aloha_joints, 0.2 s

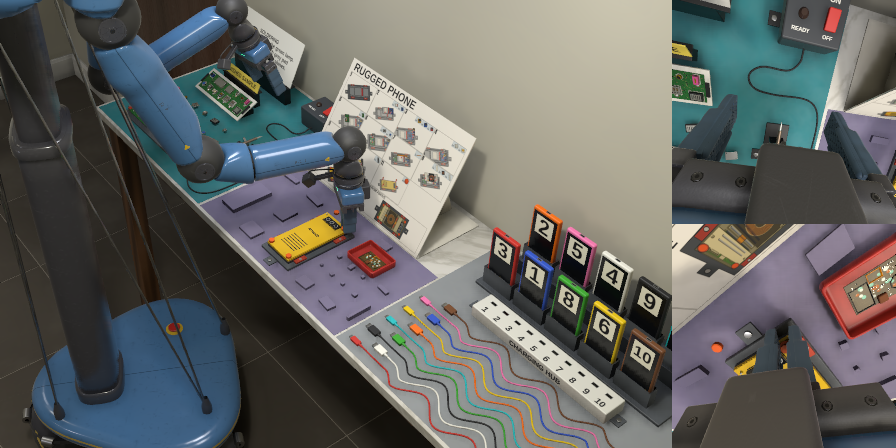R joints -8 15 75 0 -90 6, 520 -152 835, 0 0 -100, 3 -100 0, 12. L joints 9 -14 130 0 -96 18, 398 270 969, 34 6 -94, 45 -89 11, 94. Torso joints 769. Base. Camera 190 -1775 2235, 14 75 -65, 98 -18 0
[0.165, -0.245, 2.267, 0.000, -1.675, 0.321, 1.00, -0.142, 0.265, 1.307, -0.002, -1.573, 0.113, 0.12, 0.769, 0.000, 0.000, 0.000]

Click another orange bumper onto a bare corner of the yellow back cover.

[0.162, -0.237, 2.264, -0.002, -1.682, 0.323, 1.00, -0.142, 0.261, 1.294, 0.001, -1.559, 0.113, 0.00, 0.767, 0.000, 0.000, 0.000]
